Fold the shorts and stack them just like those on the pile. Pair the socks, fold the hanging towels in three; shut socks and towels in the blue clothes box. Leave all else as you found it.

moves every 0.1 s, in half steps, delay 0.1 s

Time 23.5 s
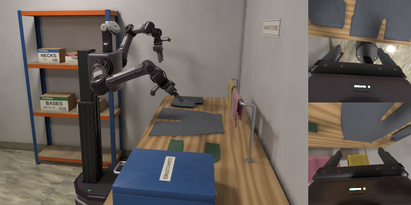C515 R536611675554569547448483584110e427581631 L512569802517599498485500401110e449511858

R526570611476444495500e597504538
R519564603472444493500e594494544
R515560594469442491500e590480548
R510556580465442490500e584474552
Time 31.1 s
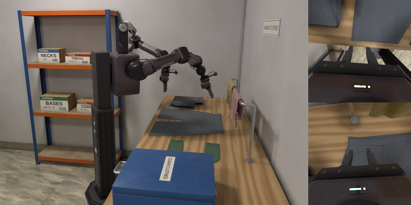C515 R608630764541591493483500401040e543546707 L521630814500600500484500401039e457532843

hold
hold
hold
hold
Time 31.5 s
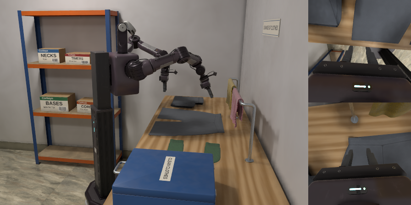C515 R607630764542591493483500401040e542546707 L520630814500600500484500401039e457532843

hold
hold
R507520508 L498522504
R520542519 L499546511e517534511
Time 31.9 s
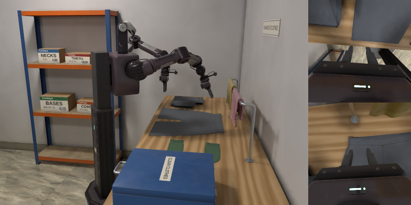C515 R607630764542591493483500401040e542546707 L520630814500600500484500401039e457533843

R524554523 L501556516e517546515
R526550524 L501554516e514540511
R523548522 L498552513e514534507
R522544519 L497550510501502498500e514538509
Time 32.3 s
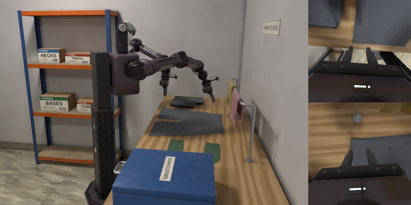C515 R613641769541591492483499401040e541556716 L521642817500600500484500401039e459540846

R518542513501502498500 L498544508e511542510
R515540510 L500538509e510536507
R514536509 L498534508
R506524505503500499500e455578547 L498532504
